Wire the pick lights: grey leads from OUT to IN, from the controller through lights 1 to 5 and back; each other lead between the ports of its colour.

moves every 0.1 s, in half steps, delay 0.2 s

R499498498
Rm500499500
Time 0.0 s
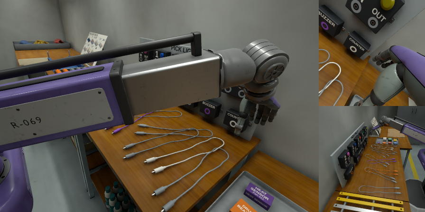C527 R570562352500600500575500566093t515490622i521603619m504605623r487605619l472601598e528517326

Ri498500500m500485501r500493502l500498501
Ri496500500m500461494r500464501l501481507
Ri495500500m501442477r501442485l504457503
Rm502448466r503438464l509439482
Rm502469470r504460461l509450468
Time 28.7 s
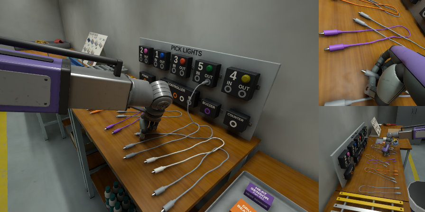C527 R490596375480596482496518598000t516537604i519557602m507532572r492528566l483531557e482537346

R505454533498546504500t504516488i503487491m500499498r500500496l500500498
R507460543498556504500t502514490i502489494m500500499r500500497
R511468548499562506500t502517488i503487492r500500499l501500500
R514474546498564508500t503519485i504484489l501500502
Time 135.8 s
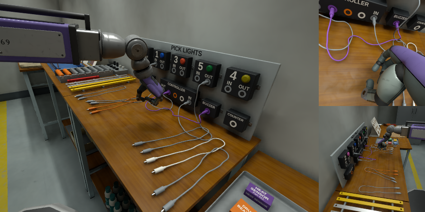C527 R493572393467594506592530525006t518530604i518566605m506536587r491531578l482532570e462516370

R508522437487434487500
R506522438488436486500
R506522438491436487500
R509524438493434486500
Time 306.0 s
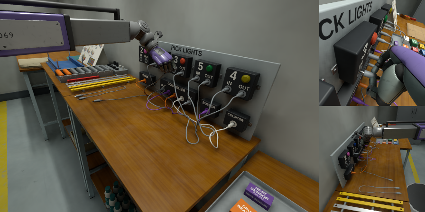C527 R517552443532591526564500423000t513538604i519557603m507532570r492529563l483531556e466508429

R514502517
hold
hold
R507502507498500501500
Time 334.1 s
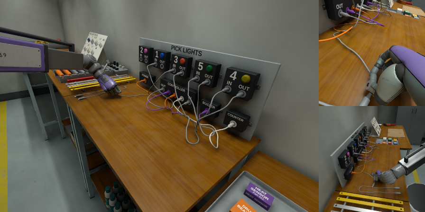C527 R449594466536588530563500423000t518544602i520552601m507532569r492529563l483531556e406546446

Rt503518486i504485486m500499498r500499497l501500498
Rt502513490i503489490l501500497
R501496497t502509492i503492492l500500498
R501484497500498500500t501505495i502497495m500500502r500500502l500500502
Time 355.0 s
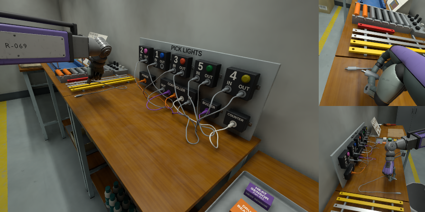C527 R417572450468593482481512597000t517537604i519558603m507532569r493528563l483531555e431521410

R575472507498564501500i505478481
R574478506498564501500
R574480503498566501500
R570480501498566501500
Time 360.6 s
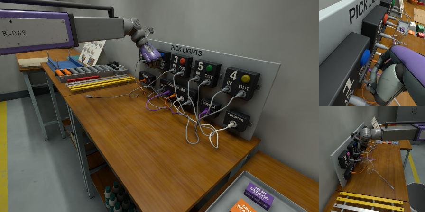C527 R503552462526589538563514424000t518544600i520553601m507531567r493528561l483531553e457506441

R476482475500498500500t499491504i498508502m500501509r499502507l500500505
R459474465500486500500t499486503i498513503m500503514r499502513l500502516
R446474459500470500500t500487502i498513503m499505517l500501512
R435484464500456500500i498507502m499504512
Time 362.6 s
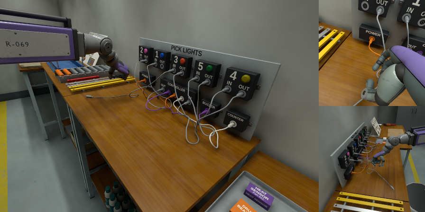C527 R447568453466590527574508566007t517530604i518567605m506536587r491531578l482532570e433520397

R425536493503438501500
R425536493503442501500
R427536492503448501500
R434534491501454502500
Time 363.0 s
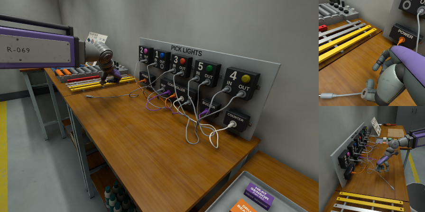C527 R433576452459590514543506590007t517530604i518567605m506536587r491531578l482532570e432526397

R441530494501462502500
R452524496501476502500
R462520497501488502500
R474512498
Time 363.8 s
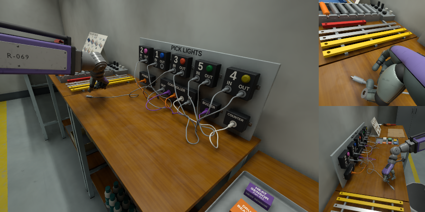C527 R418584451456590503517505598007t517530604i518567605m506536587r491531578l482532570e427533399

hold
R487510499t500501500
R475524502t500500499i500501499
R466540504498502501500t501506497i501495497m500499498r500500498l501500499
R471544503t500501500i499500500m500499500r500500499l500501501
R479542502t500501500i499500500m500500501
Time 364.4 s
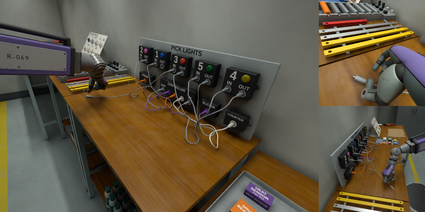C527 R415587451456590503517505598007t517530604i518568605m506536587r491531578l482532570e424536400

R490536499t501507498i501494497m500500499r500499498l501500499
R496528498t501515492i503485491m500498496r501499496l501499496
R498524497t500498501i500502501m500501500r501500500l500500501
R499514498t499494503i499504503m500501502r500501501
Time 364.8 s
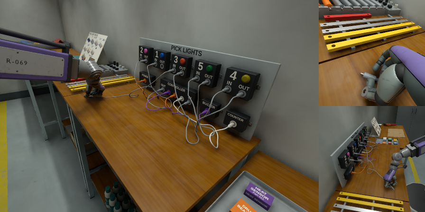C527 R411595452456590503518506598000t518536602i518563603m506536586r491531577l482532569e422543400

Rt499494502i499505504l500501502
Rt499497502i499504504l500501502
R501504497t500506498i500496499m500500499r500499499l501500500
Rt502517492i503486493m500499496r500499496l501499497
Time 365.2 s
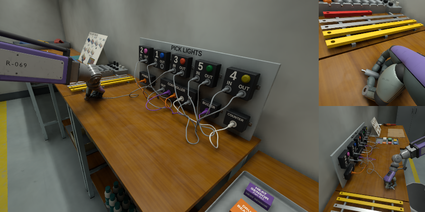C527 R411597452456590503518505598000t518533603i519562602m506536586r491532578l482532570e421544400

Rt503526484i505478484m500498496l502499496
Rt503524484i505479484m500498496r500499496
Rt503524484i505479485m500498496r500499496l502500496
Rt503524483m500499496r500499496l501499496
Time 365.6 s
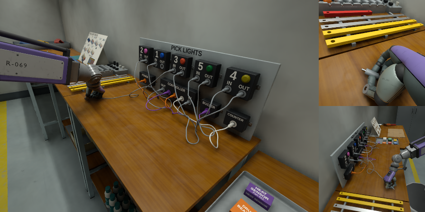C527 R411597452456590503518506598000t518537602i519558601m507535583r491531575l482531567e421544400

Rm500499496r500499496
Rm500499496r500499496l501499496
Ri505479484m500499496r500499496l501500496
Rm500499496r500499496
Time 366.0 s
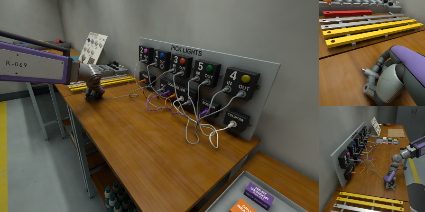C527 R411597451456590503518506598000t519538603i519558602m507533578r492529571l483530562e422544400

Rm500499496r500499496l500500498
Rm500500496r500500496l500500498
hold
R500500500
R500486500m500500498r500500497
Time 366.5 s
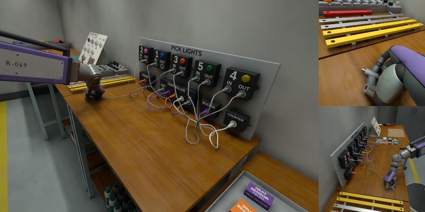C527 R411597451456590503518506598000t519538603i519558602m507532572r492528566l483530557e421544400

R501468502500502500500
R508452516498514501500t503522482i505480485
R518442534495526503500t502519486i504484488m500500499r500500497l500501499
R532442558493538504500t501515490i503487492m500499498r500500497l500501498
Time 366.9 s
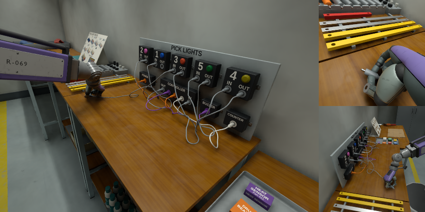C527 R411592453456590504521506598000t519538604i519558602m507532570r492528564l483530556e421540401

R540444574493546507500t501513491i503488493l500501499
R548444581493554507500t501516489i503486491m500500499l501500501
R550444575494558506500t502519486i504483488m500501501
R550444560498560504500t503521484i505481486r500501500
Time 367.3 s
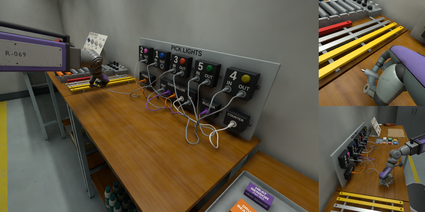C527 R418581466454588512547513587000t518537604i519558603m507532568r492528562l483531555e421530411

R547444545499562503500t503523482i505480483
R544446533499564503500t503524481i505479482
R544452526500564500500l500500501
R542456520501566497500t504524481
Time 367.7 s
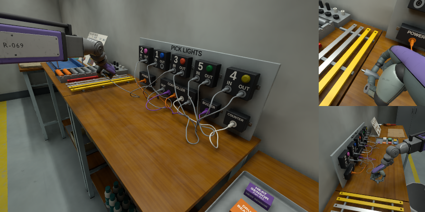C527 R427571477460587528577516561000t518538604i519558602m507532569r493529563l483531556e420522419

R543460517501566497500
R543462514499566498500
R543464514499566498500
R544464516499566498500
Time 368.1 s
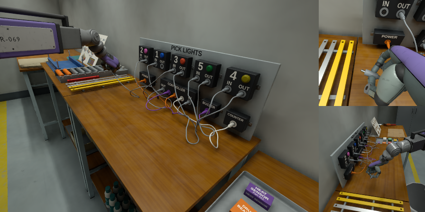C527 R436563482475588542596516523000t517538604i520558602m507532570r493529563l483531556e415515427

R546466518499566498500
R548470521499566498500
R550472524499564498500
R550476524499564498500
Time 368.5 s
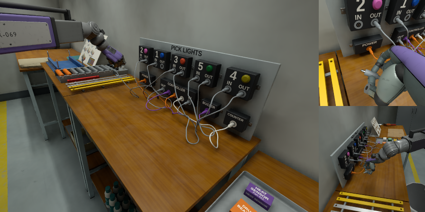C527 R446557486496588548597516480000t517538604i520558602m507532570r493529563l483531556e414510439

R552478523499564498500
R551482521499560498500
R549484520497554499500
R548490521497546499500
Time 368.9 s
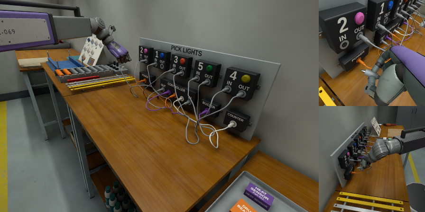C527 R456553491516588545581515443000t517538604i520558602m507532570r493529563l483531556e418507457

R543496521499536498500t504523481i504481485r499500499l501500501
R536502521500522500500t503519485i503484489l501500500
R530502519500508500500t503515489i502488492m500500499
R519500511t502511492i501491495
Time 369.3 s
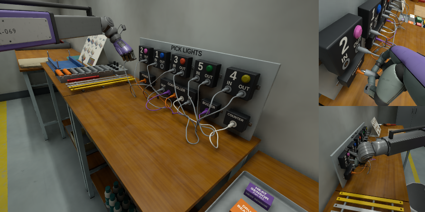C527 R465552495527588538564514424000t518538604i520558602m507533570r492529563l483531556e425506470

R508500504
hold
hold
hold
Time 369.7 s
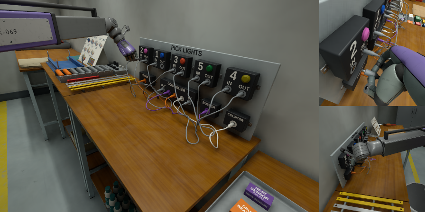C527 R468552497527588538563514424000t518538604i519559603m507532569r492529563l483531556e427506472

R504498502
R510500508499500503500
R511500509
R512498507
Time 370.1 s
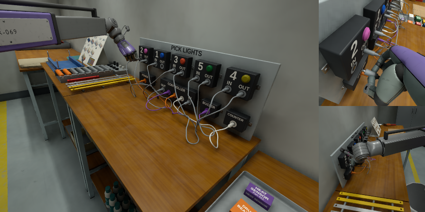C527 R468553498526589538563514424000t518537603i519559603m507532569r492529563l483531556e428506473

R511496505t501511494m500500501l501500501
R509496503
R507498503
R504496502
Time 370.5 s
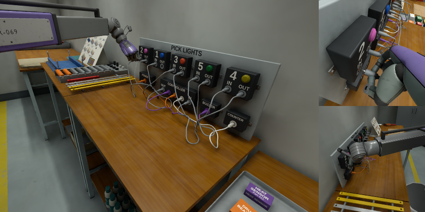C527 R470553500526589538563514424000t518537604i519559603m507532570r492529563l483531556e430506475

R503496501
R503494501t502512493i502489493
Rt503515491i503486491
Rt503518488i504484488
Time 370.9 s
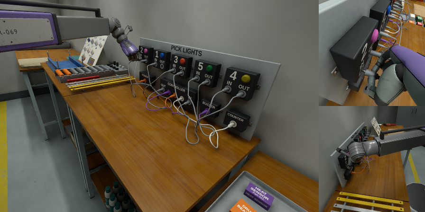C527 R471553500526589538563514424000t518537604i519559603m507532570r492529563l483531556e430506476

R502496499t503520486i503482486
Rt504522484i505480484
Rt504524481i505479482
Ri505479483
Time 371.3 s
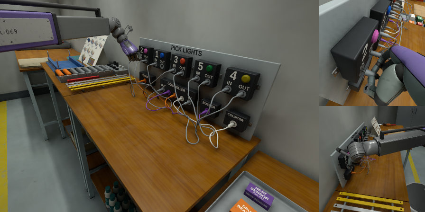C527 R471552500526589538563514424000t518537604i519558602m507532570r492529563l483531556e431506476

hold
Ri505480483
R504496499
R507496503
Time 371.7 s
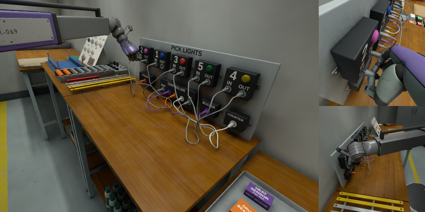C527 R471552500526589538563514424000t518538604i519558602m507532570r492529563l483531556e431506476

R509496503
R513498505
R517500508
R518500509
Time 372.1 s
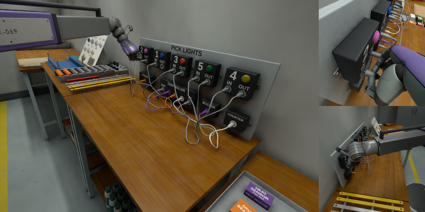C527 R472552501526589538563514424000t517538604i519558602m507532570r492529563l483531556e431506477

R517500510t505526479i505479483
R514502510
R512502507
hold
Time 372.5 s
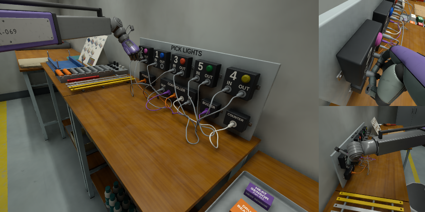C527 R473552502526589538563514424000t514538604i519557601m507532570r492529563l483531556e433506478

hold
R509504506
R507506507
R510506508
R510506508
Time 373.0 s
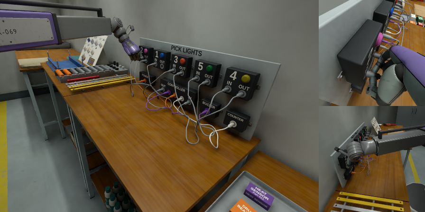C527 R473552502526589538563514424000t514538604i519557601m507532570r492529563l483531556e433506478

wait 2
R504502502
R499496496
R497496495
hold
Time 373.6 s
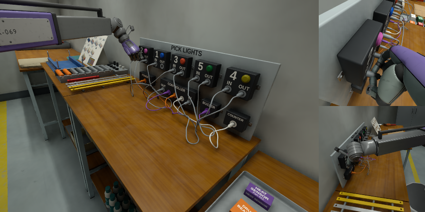C527 R473552501526588538563514424000t514538604i520557601m507532570r492529563l483531556e432506477

hold
R499496496
hold
R497496495
Rt506525479i504480485
hold
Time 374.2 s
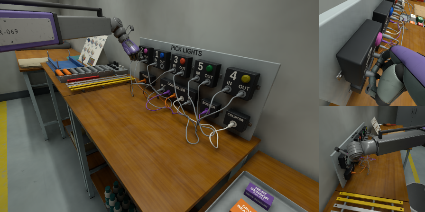C527 R473552501526589538563514424000t515538605i520557602m507532570r492529563l483531556e432506477

Rt506526477i505479483
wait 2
R499496496
R502496496t504521484i504483488l500500501
Rt501508495i501494496r500500499
Rt500499500i500501500r501500500l501500500
Rr501500500l501500500
Rr499500500
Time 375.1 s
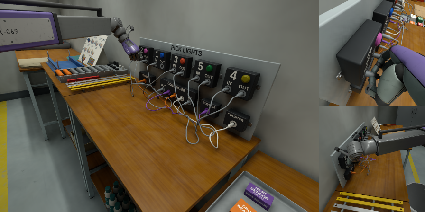C527 R473552501526589538563514424000t515536606i519559602m507532570r493529563l483531556e432505477

Rt501499499i500501500r499500500
Rt501497500i500502500
Rt501493500i499506502m500500504r500500503l500499504
Rt501493499i498507502m500502509l500500509
Rt502496499i499504502r499501509l500500507
Rt501500499m499503509l500502509
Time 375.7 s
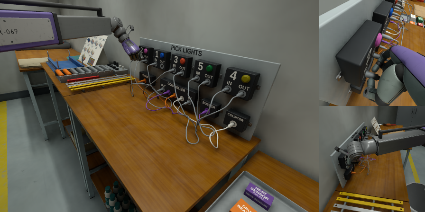C527 R473552501526589538563514424004t516530605i518564604m507532574r492529566l483530559e432505477

hold
R497496495m500501503r500501503l500501505
R488488486m500501503r500501503l500501504
R476480475500498500500m500501503r500501503
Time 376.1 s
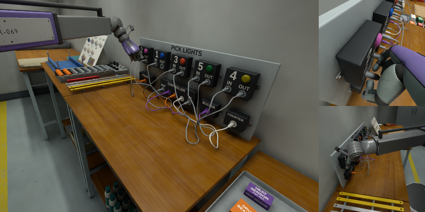C527 R473552501526589538563514424006t517530604i518566605m506535582r491530574l482531567e432505477

R468472466497484502500
R463470460494468502500m500501502l500501502
R461468454492452503500m500501502
R461468449491442501500m500500502
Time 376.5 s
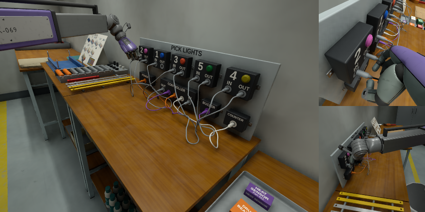C527 R467548496521590539570513430006t517530604i518566605m506536585r491531578l482532570e428502469

R466472446488436501500
R474478443488434501500
R482484442488436501500
R488488443490436499500
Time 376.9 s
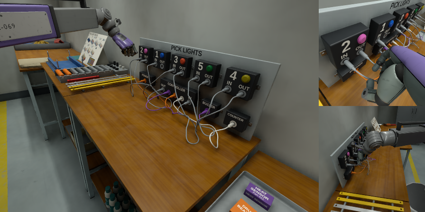C527 R460543486505593537592510463006t517530604i518565605m506536587r491531578l481532570e423497450

R491494443491434497500
R495498443489434495500
R500504442489434495500
R504510445491434494500
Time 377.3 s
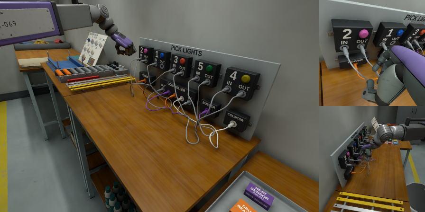C527 R458542475492595530600507505006t517530604i518565605m506536587r491531578l481532570e426496432

R507518447493434493500
R510524447492434491500
R514530449493434490500
R518536452493434490500
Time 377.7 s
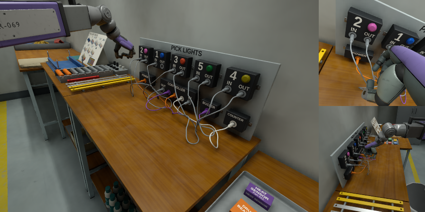C527 R458545465486597519588504547006t517530604i518565605m506536587r491531578l481532570e432499416

R520540455496438491500
R523538458496444491500
R520538462497452492500
R519536468498462494500
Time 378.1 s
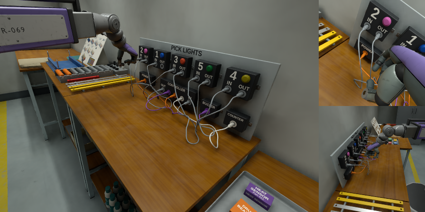C527 R462553456486599510562501578006t517530604i518565605m506536587r491531578l481532570e441505406

R517534472499476496500
R515528476
R508516483
hold
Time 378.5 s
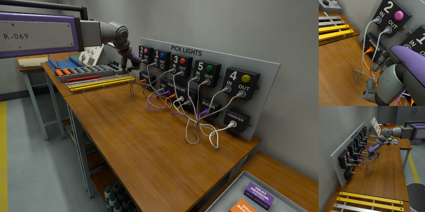C527 R465560451488599507547500588006t517530604i518565605m506536587r491531578l481533570e447510401

hold
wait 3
R503500501
hold
hold
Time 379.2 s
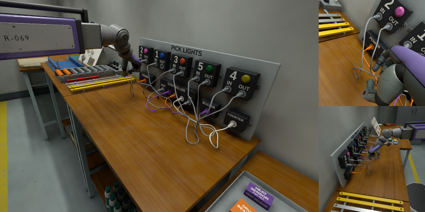C527 R466561450488599507547500588006t517530604i518565605m506536587r491531578l481532570e447511400

hold
R517506503t501502500i500499500
R534518511t501502499i500498500l501500500
R553534517501502502500t501507497i501493497m500499497r500499497l501499498
R557546520t500502500i500498500m500501500r500500501l501500500
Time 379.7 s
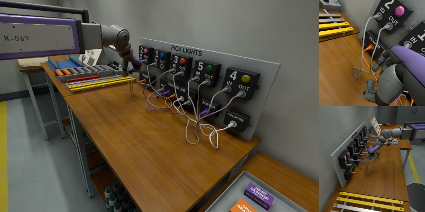C527 R468562451488599507547500588005t517531604i518565605m506536587r491531578l481532570e450513402

R545554513500502500500t500504498i501496498m500500499r500500499l501500499
R524556508500502500500t500498501i500502501m500501502r500501501l500501502
R510550501t500498501
R503538498
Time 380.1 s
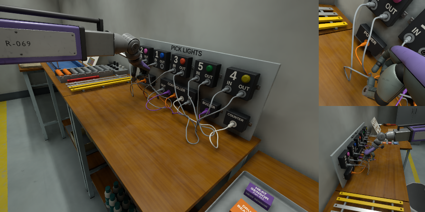C527 R477571455487599507548500588000t518535603i519561603m506536586r491531577l482532569e458521406

R501520497
hold
hold
Rt500502500i500499500l501500500
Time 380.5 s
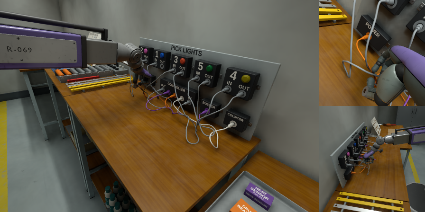C527 R478578455487599507549500587002t518533604i519563604m507536587r491532578l481533571e458526406

Rt500505500i500496500
hold
Ri501496500
Rt500502500i501495499
Ri501495499
